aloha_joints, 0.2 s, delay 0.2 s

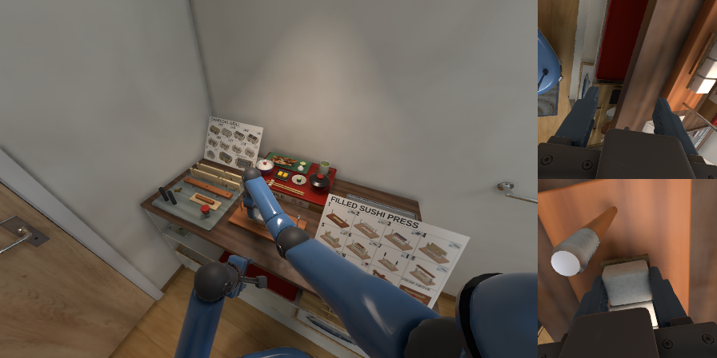R joints -17 50 49 0 -99 -37, 671 -30 882, -1 0 -100, 82 -58 0, 49. L joints -33 -5 144 0 -112 94, 368 25 954, 39 -26 -88, 78 -42 47, 65. Torso joints 634. Base. Head -9 41. Camera 114 -13 1569, 75 -12 -65, -15 -99 0
[-0.584, -0.086, 2.521, 0.003, -1.947, 1.645, 0.70, -0.305, 0.869, 0.859, 0.000, -1.733, -0.651, 0.53, 0.634, 0.000, 0.000, 0.000, -0.155, 0.711]

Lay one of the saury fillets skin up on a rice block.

[-0.584, -0.086, 2.521, 0.003, -1.947, 1.645, 0.70, -0.305, 0.870, 0.859, 0.000, -1.734, -0.651, 0.70, 0.634, 0.000, 0.000, 0.000, -0.155, 0.711]
